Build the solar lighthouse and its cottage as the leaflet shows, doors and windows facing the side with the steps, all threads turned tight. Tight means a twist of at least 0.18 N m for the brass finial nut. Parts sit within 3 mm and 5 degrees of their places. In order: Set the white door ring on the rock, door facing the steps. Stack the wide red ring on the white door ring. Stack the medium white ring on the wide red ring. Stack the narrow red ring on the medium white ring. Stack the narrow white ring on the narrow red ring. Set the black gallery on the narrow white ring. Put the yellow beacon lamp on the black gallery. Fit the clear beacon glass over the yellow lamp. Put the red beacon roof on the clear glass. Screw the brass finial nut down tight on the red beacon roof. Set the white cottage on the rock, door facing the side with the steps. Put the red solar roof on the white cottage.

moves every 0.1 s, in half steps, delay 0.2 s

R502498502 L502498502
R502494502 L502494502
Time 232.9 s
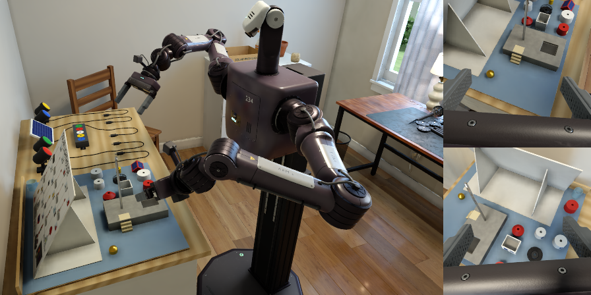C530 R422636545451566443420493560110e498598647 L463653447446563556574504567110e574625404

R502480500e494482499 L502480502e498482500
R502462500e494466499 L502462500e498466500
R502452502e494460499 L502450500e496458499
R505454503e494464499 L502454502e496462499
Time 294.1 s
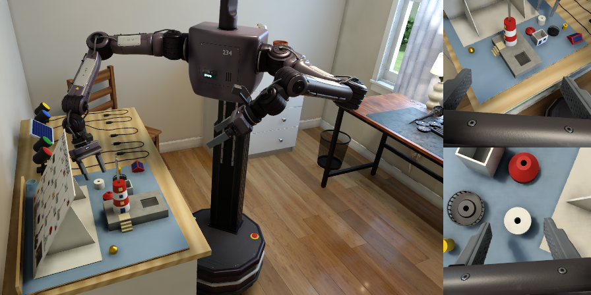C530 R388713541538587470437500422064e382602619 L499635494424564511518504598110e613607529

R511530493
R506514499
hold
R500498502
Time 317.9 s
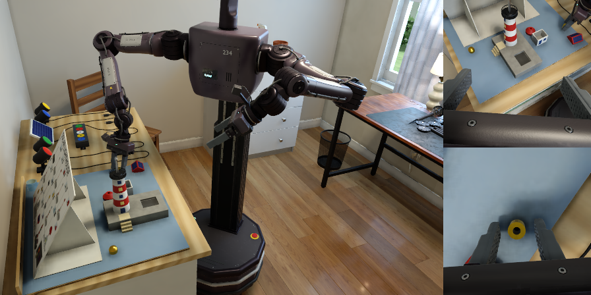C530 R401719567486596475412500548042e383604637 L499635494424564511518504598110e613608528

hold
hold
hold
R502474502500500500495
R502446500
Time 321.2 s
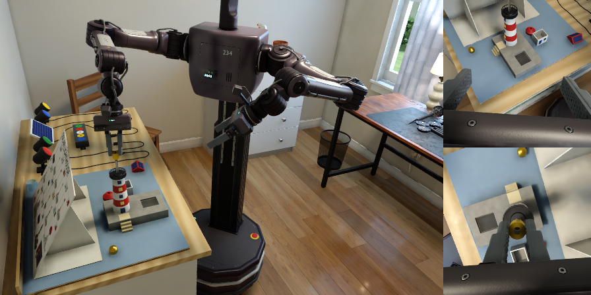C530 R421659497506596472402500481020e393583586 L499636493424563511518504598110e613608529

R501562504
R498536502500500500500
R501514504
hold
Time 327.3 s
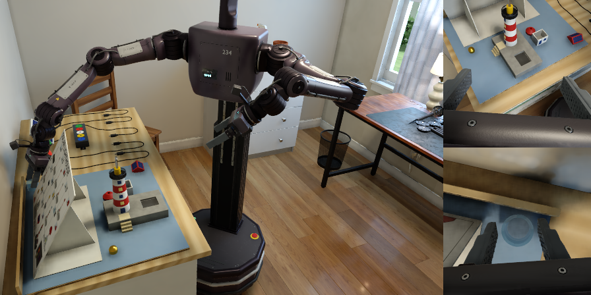C530 R325716533471592474434500575049e387611601 L499635494424564511518504598110e613607529

hold
hold
R501496504
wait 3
R502498502500500500485
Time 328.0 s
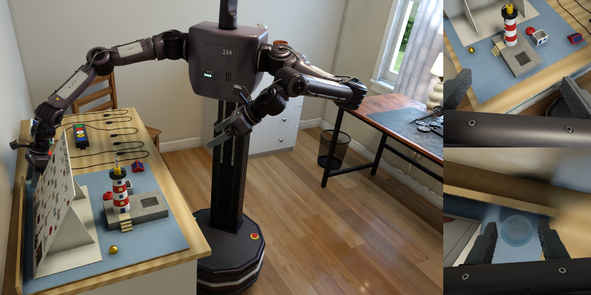C530 R325716533471592474434500575049e387611601 L499635494424564511518504598110e613607529

hold
hold
hold
hold
hold
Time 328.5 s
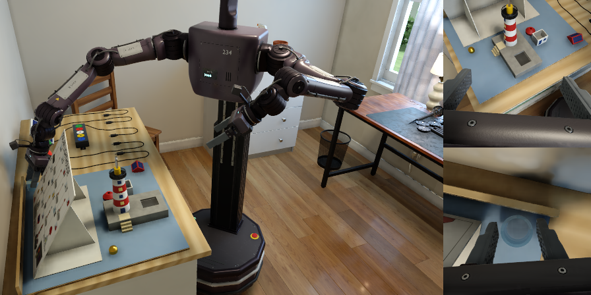C530 R325716533471592475434500575038e387611601 L499635494424564511518504598110e613607529

hold
R503496503500500500496
hold
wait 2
R505474503500500500505
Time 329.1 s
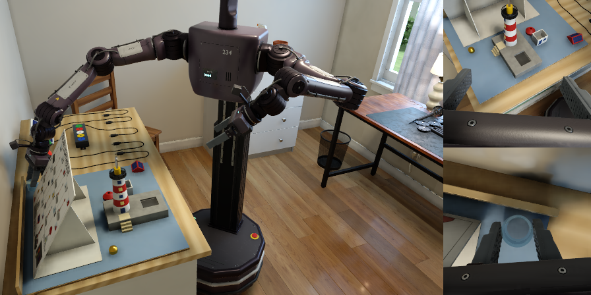C530 R325716533471592475434500575037e387611601 L499635494424564511518504598110e613607529

R509448504500498502500
R515428513500494502500
R526418525500488500500
R542422540500482498500
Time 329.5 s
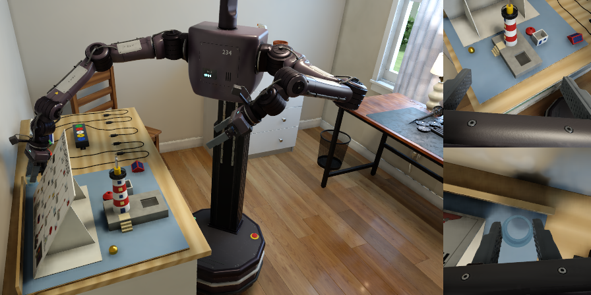C530 R327707534471592474433499574037e384605607 L499636494424564511518504598110e613607529

R559430550500478498500
R569438552500476500500
R578440544500476500500
R585444530502476500500
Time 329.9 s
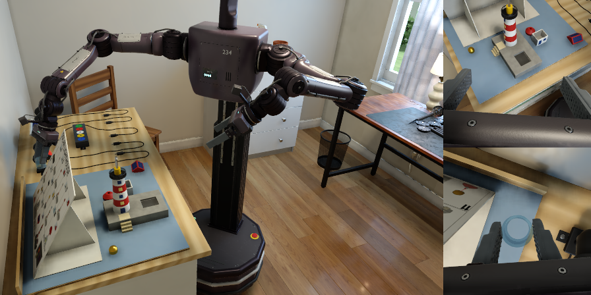C530 R338691544475592470422500563037e382598629 L499635494424564511518504598110e613607529

R589444515502476500500
R592446500500478498500
R591446487500478498500
R591448475502478500500
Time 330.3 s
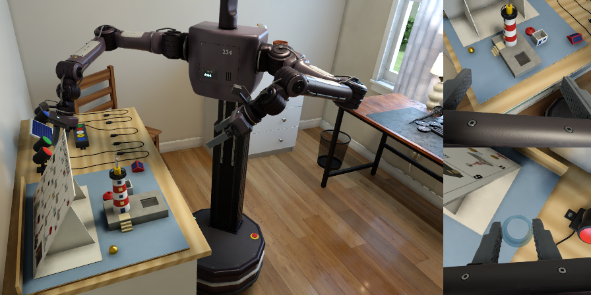C530 R357679547481592466413500549037e384597642 L499635494424564511518504598110e613607528

R589450467502480500500
R585448460500480498500
R582448455500480498500
R579448451500482500500e493474442
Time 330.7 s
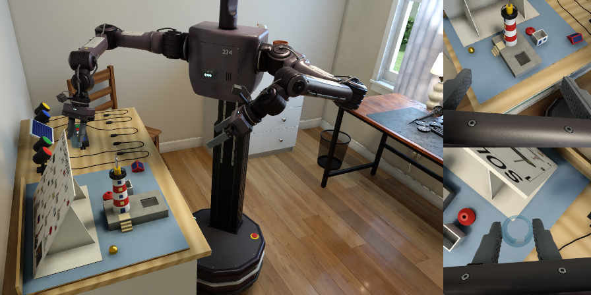C530 R376668540487592464406500534037e384596639 L499636494424564511518504598110e613607528

R577448450500482500500e496466435
R576448446500482500500e498468429
R573450442500482500500
R572456438500484500500
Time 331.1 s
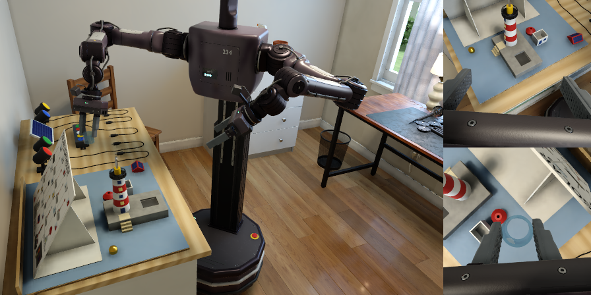C530 R392657528492592462402500521037e382590627 L499636494424564511518504598110e613608528

R572462437500484500500
R573470432500484500500
R572480428500486498500
R566492430498488498500e528478418
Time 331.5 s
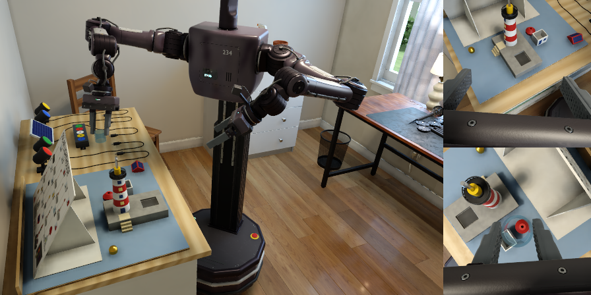C530 R408649514496592462400500508037e384584609 L499635494424564511518504598110e613607529

R558504438498490500500
R543514453498490500500
R526522471500492500500
R511514487
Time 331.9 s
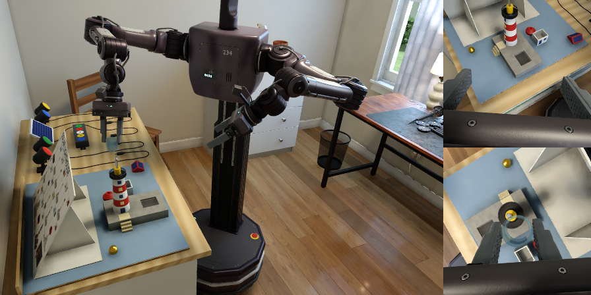C530 R420649499500592462400500500037e390581594 L500636493424563511518504598110e613607529

hold
R499498504
hold
hold
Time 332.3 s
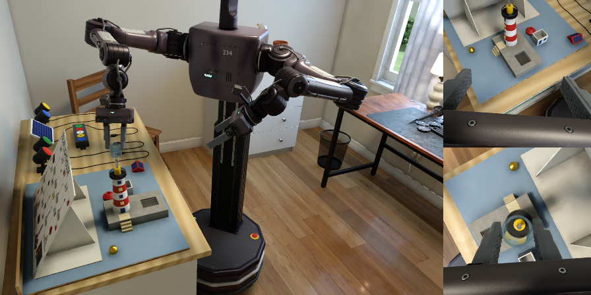C530 R422651497501592462400500498037e391582591 L499635494424563511518504598110e613607529

hold
R498500502
hold
R498500502
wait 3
